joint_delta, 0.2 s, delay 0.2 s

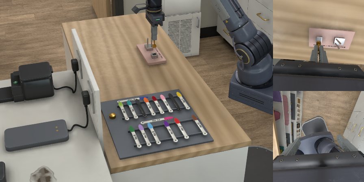R joints -30 -13 4 114 -16 90 53, 251 -170 281, 0 0 -100, -31 -95 0, 110. L joints -11 36 -13 80 -14 65 63, 536 225 122, 0 0 -100, 83 -55 0, 4. Torso joints 495. Base. Camera -666 1672 1000, 57 -63 -53, -75 -66 -2

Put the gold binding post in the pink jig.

L519524517517488458514496 B500500500
